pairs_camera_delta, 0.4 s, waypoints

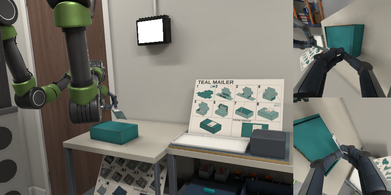R -172 40 1281, 50 53 68, 61 -77 16, 0, tips 0 -7 144, 12 4 146, -12 4 146. L -286 72 1384, 65 69 -32, -43 68 59, 0, tips 0 5 145, 12 -3 146, -12 -3 146. Base. Camera 418, -6 -99 -16

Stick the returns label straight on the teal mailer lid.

R: position x=+1 y=+4 z=-1 rotation rx=+0.5 ry=-0.5 rz=-0.4 thumb thumb_x=+0 thumb_y=+3 thumb_z=-1 index index_x=+0 index_y=-2 index_z=-1 middle middle_x=+0 middle_y=-3 middle_z=-1 | L: position x=+13 y=+1 z=+3 rotation rx=-0.1 ry=-1.0 rz=-0.2 thumb thumb_x=+0 thumb_y=-1 thumb_z=+0 index index_x=+0 index_y=+1 index_z=-1 middle middle_x=+0 middle_y=+1 middle_z=-1 | base forward=+0 left=+0 turn_left=+0.0
